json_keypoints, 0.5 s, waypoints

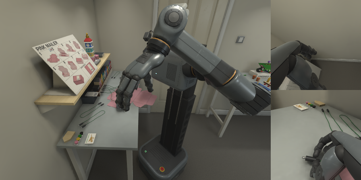R 308 -273 17, 4 46 -88, 97 -22 -7, 0, tips 17 33 108, 25 55 109, 6 44 68, -13 42 60. L 557 240 523, 0 0 -100, -100 0 0, 96, tips 17 13 122, 29 -106 123, 6 -107 125, -18 -107 121. Base. Camera 769 509 743, -53 -68 -51, -79 61 0
{"right": {"points": [303.1, -329.0, 122.8, 298.0, -271.0, 17.4, 317.5, -275.4, 15.9], "thumb": [17.3, 32.8, 107.6], "index": [24.6, 54.8, 109.2], "middle": [5.6, 43.8, 68.1], "ring": [-13.4, 41.5, 60.3]}, "left": {"points": [556.7, 239.9, 643.4, 498.8, 240.0, 523.4, 614.8, 240.0, 523.4], "thumb": [16.9, 12.6, 122.0], "index": [29.1, -106.0, 123.5], "middle": [5.6, -106.9, 124.6], "ring": [-18.0, -107.0, 121.0]}, "base": [0.0, 0.0, 0.000]}

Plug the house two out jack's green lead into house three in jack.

{"right": {"points": [290.4, -346.5, 143.2, 290.0, -289.1, 37.4, 309.0, -295.1, 35.9], "thumb": [18.3, 38.8, 105.6], "index": [24.6, 49.8, 106.2], "middle": [5.6, 43.8, 65.1], "ring": [-13.4, 42.5, 56.9]}, "left": {"points": [556.7, 239.9, 643.5, 498.7, 240.1, 523.4, 614.7, 240.0, 523.5]}}
